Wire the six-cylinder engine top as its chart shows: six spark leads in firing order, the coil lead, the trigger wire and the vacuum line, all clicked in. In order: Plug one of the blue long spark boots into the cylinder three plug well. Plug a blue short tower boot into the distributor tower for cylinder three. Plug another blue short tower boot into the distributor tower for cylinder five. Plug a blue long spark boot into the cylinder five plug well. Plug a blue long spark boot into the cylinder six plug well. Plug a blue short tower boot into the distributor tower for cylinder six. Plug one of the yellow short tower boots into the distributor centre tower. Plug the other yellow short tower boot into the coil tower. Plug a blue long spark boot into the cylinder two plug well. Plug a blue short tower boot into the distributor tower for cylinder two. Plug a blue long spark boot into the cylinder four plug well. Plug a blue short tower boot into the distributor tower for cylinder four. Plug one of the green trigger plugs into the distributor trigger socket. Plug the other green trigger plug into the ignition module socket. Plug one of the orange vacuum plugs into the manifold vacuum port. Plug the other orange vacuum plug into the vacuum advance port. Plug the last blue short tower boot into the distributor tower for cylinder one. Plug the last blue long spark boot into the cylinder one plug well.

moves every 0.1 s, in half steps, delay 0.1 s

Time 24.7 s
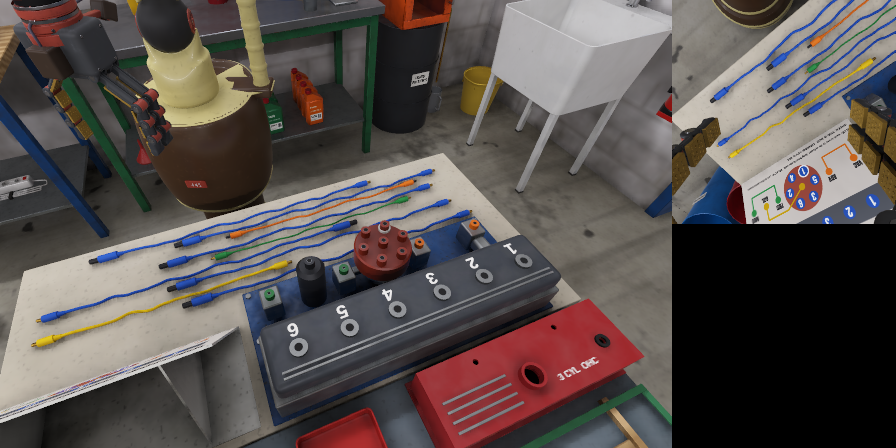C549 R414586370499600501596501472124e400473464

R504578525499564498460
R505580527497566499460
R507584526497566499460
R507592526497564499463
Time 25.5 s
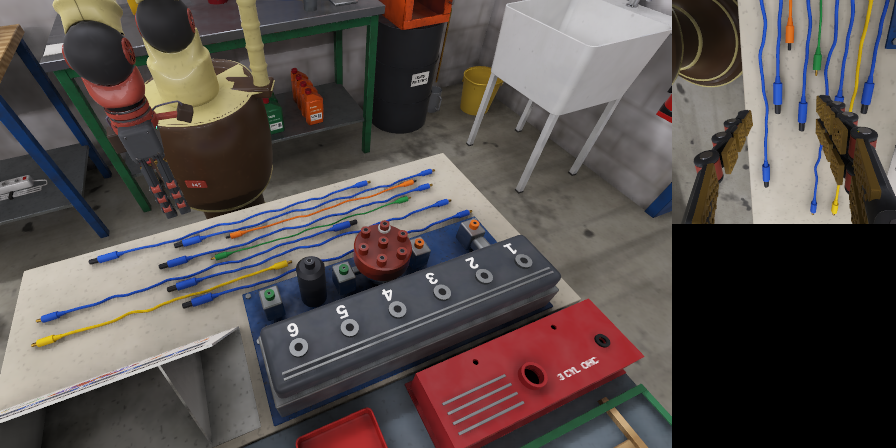C549 R417623378500600501542501409068e403479451

R499560503497504499500
R499530503
hold
hold
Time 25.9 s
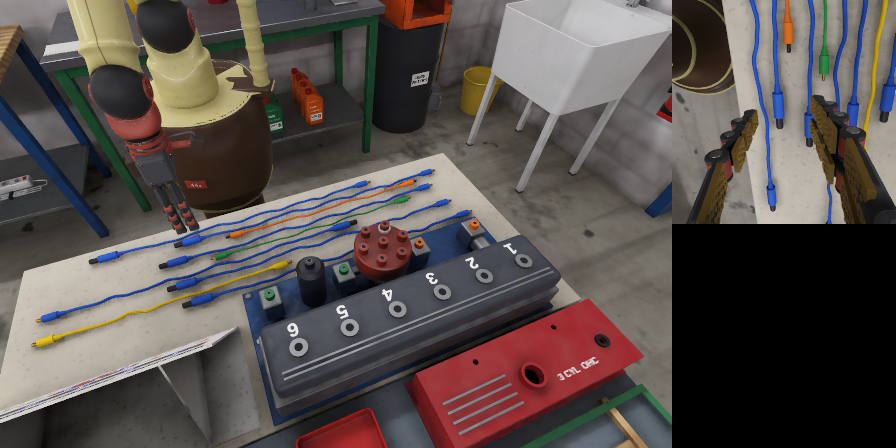C549 R417637379500600500535500406056e405484442

hold
hold
hold
R496496500
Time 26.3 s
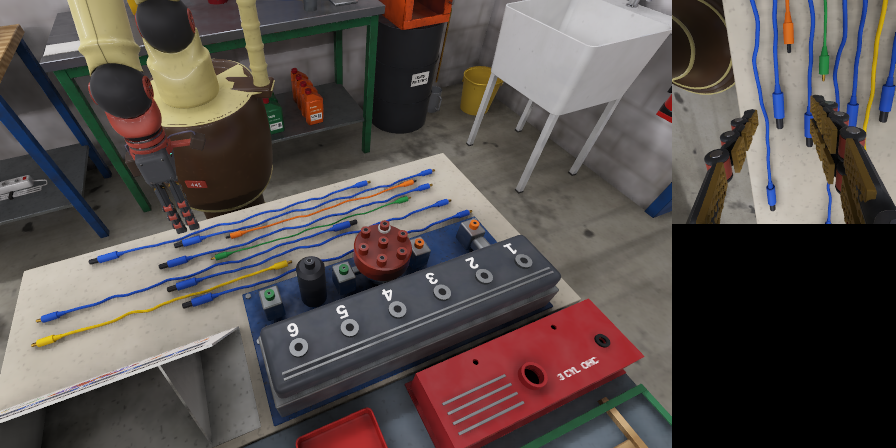C549 R417637379500600500536500407056e405484442

hold
R496494502
hold
hold
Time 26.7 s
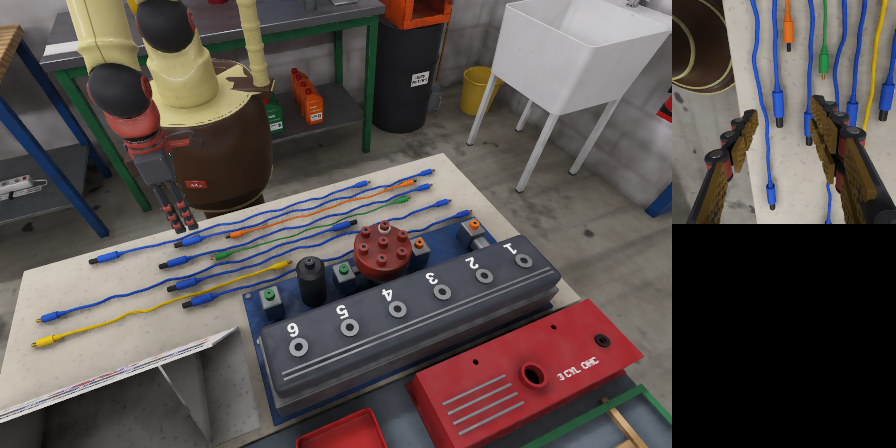C549 R417637379500600500536500407056e405484442

hold
R499508503498500501466
R498518505499500503500
R497528506498500505500
R497534506498500505500
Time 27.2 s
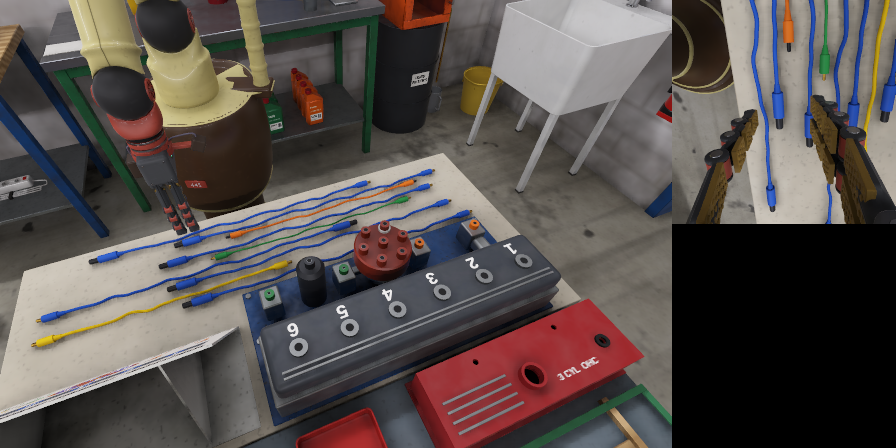C549 R417639379499600500535500406056e405485441

R498542508497500506500
R498546508497500506500
R498546508497500506500
R497540506
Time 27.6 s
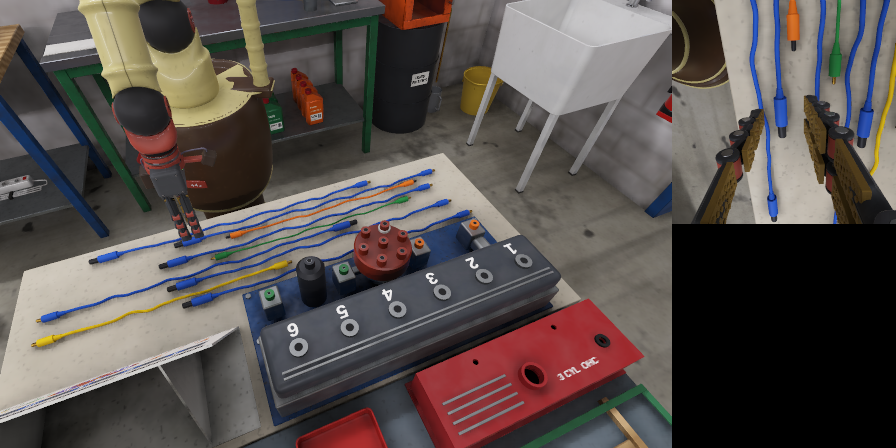C549 R417647380495600498535500406043e408489435

R496534505496498502500
R495528503
R495522503
R496514502500500500500
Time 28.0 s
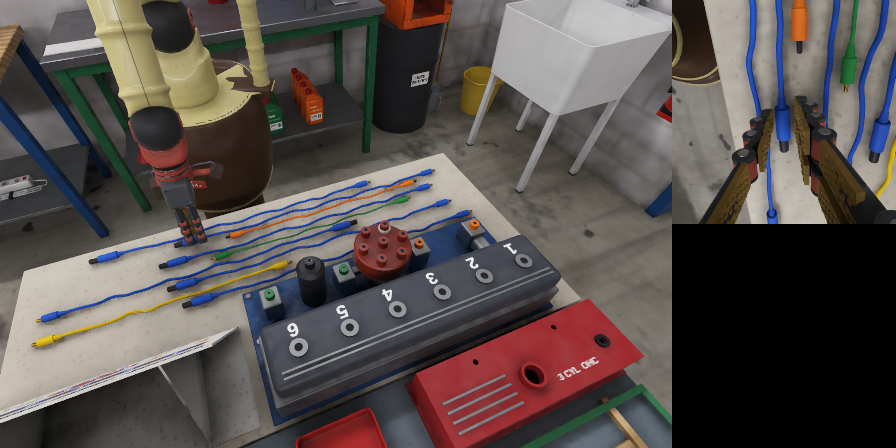C549 R416656381492600497536500407022e410494430

R498506501
hold
hold
hold
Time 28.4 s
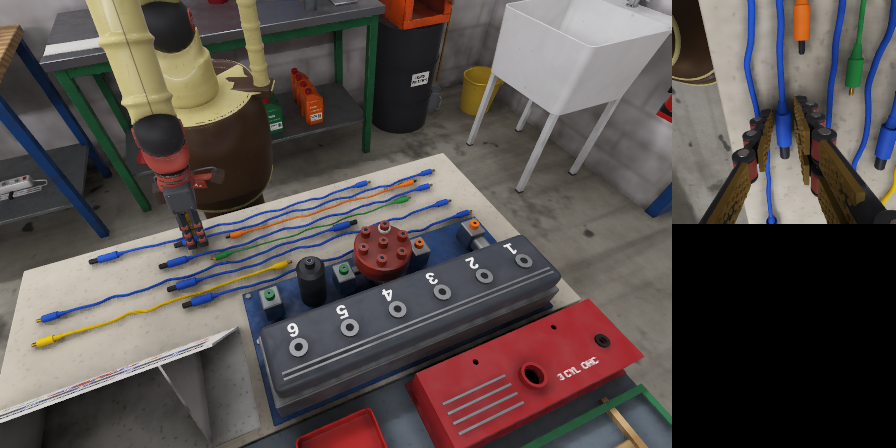C549 R416659381492600497536500407022e410496429

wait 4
R497496504500500500478
hold
hold
hold
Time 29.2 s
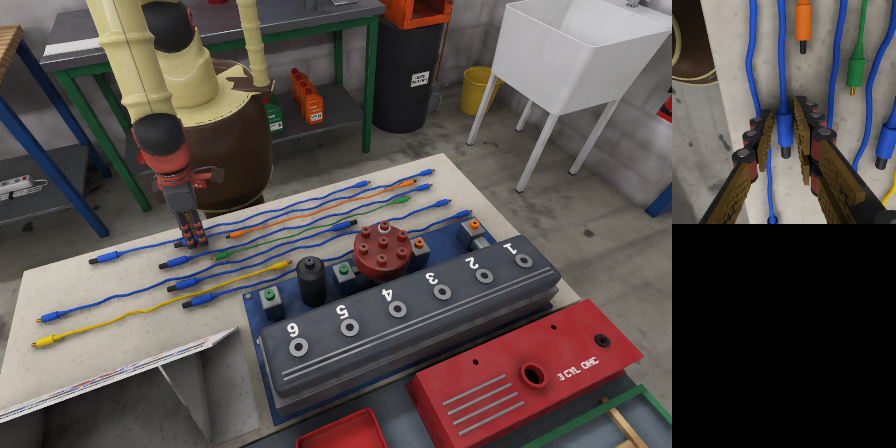C549 R416659381492600497536500407022e410496429

hold
hold
hold
hold
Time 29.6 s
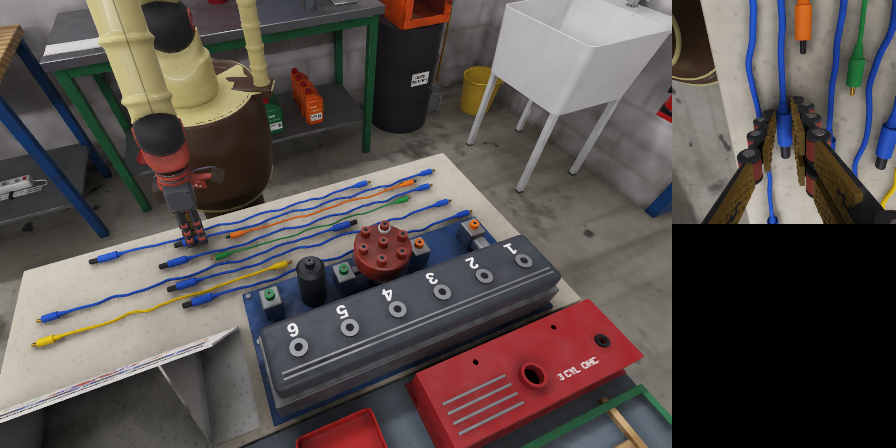C549 R416659381492600497536500407015e410496429

R501484502
R503458501501502497500
R510432497504504486500
R524416494511504474500
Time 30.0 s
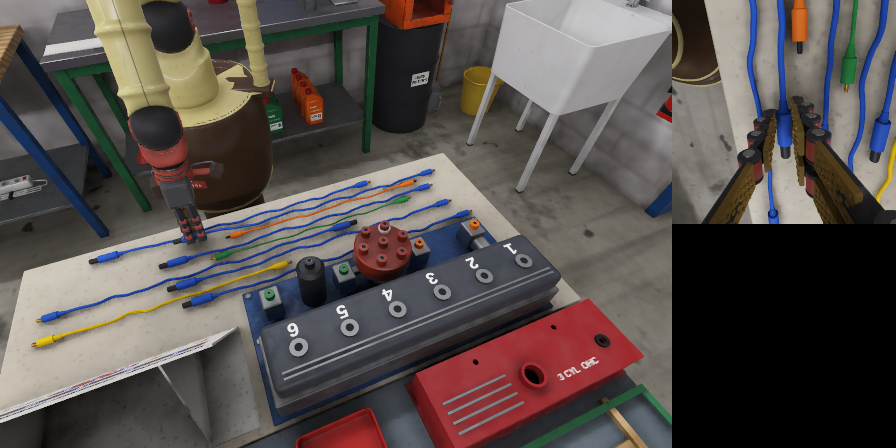C549 R417653381493600497535500406015e409493431

R545412491516506462500
R573414492516506455500
R594420497515506453500
R603422501514508454500
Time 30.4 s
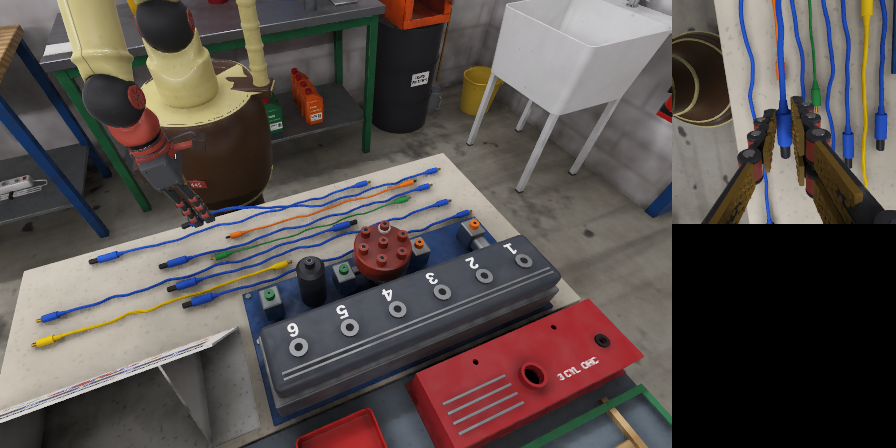C549 R428636379520598506531500405015e404486438

R606426502514508454500
R607432497514506454500
R606438486512506455500
R607446471511506458500
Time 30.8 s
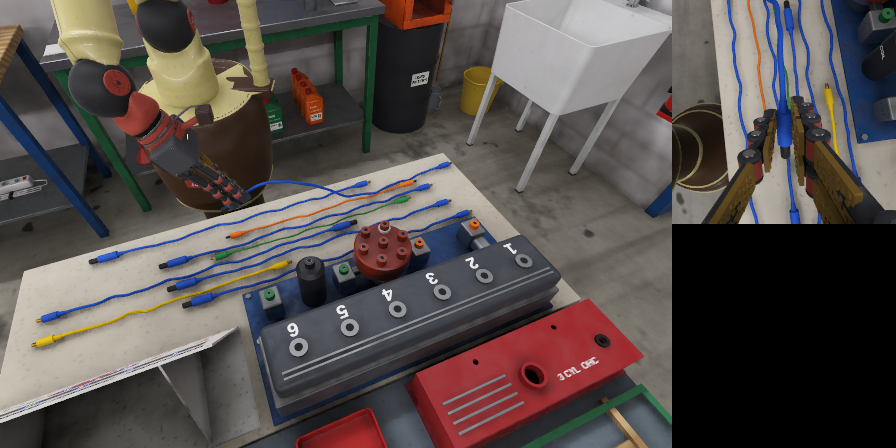C549 R451622378548587513526500403015e404485440

R607452463509506459500
R607460454509506461500
R606466447509508461500
R603470442508506464500
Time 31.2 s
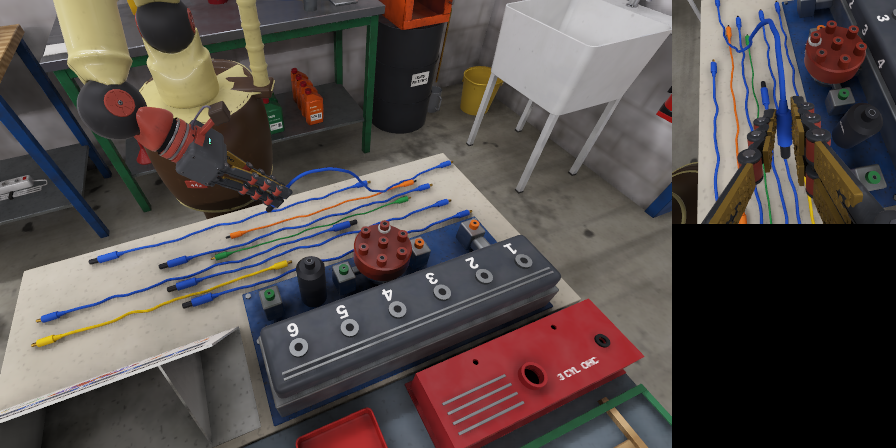C549 R474613369570570516522500402015e408489432

R600476437504506466500
R597478432503506469500
R595482428504508470500
R594484426504508470500
